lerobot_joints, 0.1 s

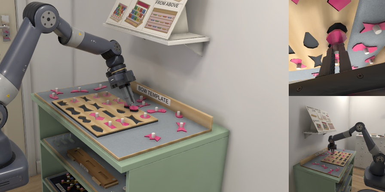R joints -7 41 70 -32 67 -88, 608 -42 54, 15 -48 -87, 95 30 0, 11. Torso joints 346. Base. Camera -185 -1150 568, 58 74 -34, 80 -60 5
{"j1.pos": -7.1, "j2.pos": 40.8, "j3.pos": 70.1, "j4.pos": -32.3, "j5.pos": 66.8, "j6.pos": -88.0, "grip.pos": 10, "t1.pos": 345.7, "forward.pos": 0.0, "left.pos": 0.0, "turn_left.pos": 0.0}

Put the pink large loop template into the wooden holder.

{"j1.pos": -7.2, "j2.pos": 40.9, "j3.pos": 71.0, "j4.pos": -32.5, "j5.pos": 65.1, "j6.pos": -89.0, "grip.pos": 7, "t1.pos": 345.8, "forward.pos": -0.1, "left.pos": -0.2, "turn_left.pos": 0.0}
